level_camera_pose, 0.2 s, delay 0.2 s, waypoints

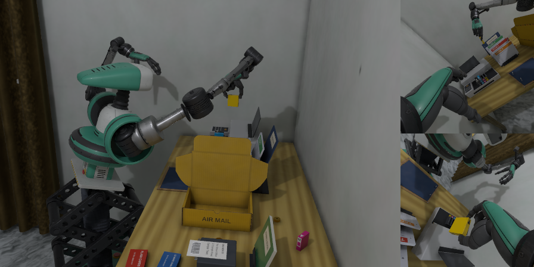R 160 379 1612, 19 91 37, -95 7 32, 28, tips 15 16 124, 15 75 125, 6 45 63, -10 42 56, -22 41 51. L -259 344 1861, 30 95 -5, -94 31 15, 96, tips 15 12 123, 21 -106 124, 4 -106 125, -13 -107 122, -28 -104 102. Base. Camera 1534, 1 33 94, 100 -3 0
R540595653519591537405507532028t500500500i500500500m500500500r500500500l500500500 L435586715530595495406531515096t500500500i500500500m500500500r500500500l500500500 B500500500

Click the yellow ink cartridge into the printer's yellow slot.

R540595653519591537405507532013t500512498i501488498l501499501 L435586716530595496406530516096 B515535577
